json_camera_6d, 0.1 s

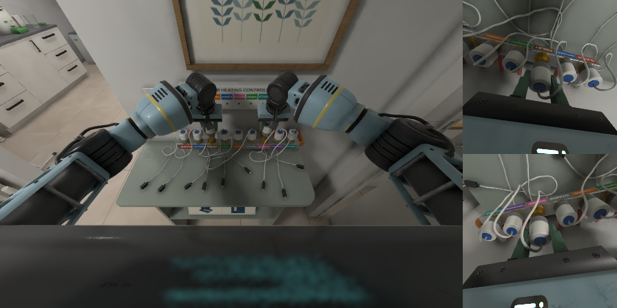R 151 -110 648, -1 42 91, -100 2 -2, 36. L -88 -109 649, 1 42 91, -100 0 1, 36. Base. Head 0 51. Camera 605, 0 -63 -77
{"right": {"position": [0.151, -0.110, 0.648], "rotation": [0.020, 0.909, -0.416, -1.000, 0.015, -0.015], "gripper": 0.036}, "left": {"position": [-0.088, -0.109, 0.649], "rotation": [-0.006, 0.909, -0.418, -1.000, -0.002, 0.010], "gripper": 0.036}, "base": [0.000, 0.000, 0.000], "head": [0.000, 0.883]}

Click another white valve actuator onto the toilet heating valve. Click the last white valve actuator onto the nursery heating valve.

{"right": {"position": [0.151, -0.111, 0.652], "rotation": [0.007, 0.910, -0.415, -1.000, 0.006, -0.005], "gripper": 0.000}, "left": {"position": [-0.088, -0.109, 0.653], "rotation": [0.001, 0.910, -0.414, -1.000, 0.003, 0.005], "gripper": 0.000}, "base": [0.000, 0.000, 0.000], "head": [-0.001, 0.881]}
